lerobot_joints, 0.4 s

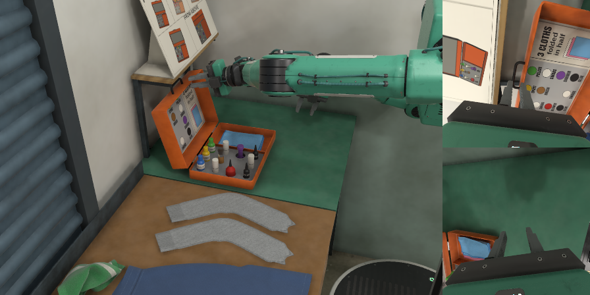R joints -1 19 -7 119 7 -101 91, 478 -318 110, 27 -16 -95, -95 -22 -23, 43. L joints 83 -3 -113 62 10 -62 19, 825 -94 288, 96 -1 -27, -27 1 -96, 16. Torso joints 774. Base. Camera 251 1264 999, 28 -78 -55, -95 -32 -3
{"right_j1.pos": -0.6, "right_j2.pos": 18.6, "right_j3.pos": -7.1, "right_j4.pos": 118.9, "right_j5.pos": 6.7, "right_j6.pos": -101.2, "right_j7.pos": 90.5, "right_grip.pos": 39, "left_j1.pos": 82.6, "left_j2.pos": -3.1, "left_j3.pos": -113.5, "left_j4.pos": 62.1, "left_j5.pos": 9.8, "left_j6.pos": -61.5, "left_j7.pos": 18.6, "left_grip.pos": 15, "t1.pos": 774.4, "forward.pos": 0.0, "left.pos": 0.0, "turn_left.pos": 0.0}

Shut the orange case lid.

{"right_j1.pos": -0.6, "right_j2.pos": 18.6, "right_j3.pos": -7.1, "right_j4.pos": 118.9, "right_j5.pos": 6.8, "right_j6.pos": -101.2, "right_j7.pos": 90.4, "right_grip.pos": 39, "left_j1.pos": 82.5, "left_j2.pos": -3.3, "left_j3.pos": -113.4, "left_j4.pos": 61.2, "left_j5.pos": 10.0, "left_j6.pos": -60.8, "left_j7.pos": 18.2, "left_grip.pos": 12, "t1.pos": 774.3, "forward.pos": 0.1, "left.pos": 0.2, "turn_left.pos": 0.0}
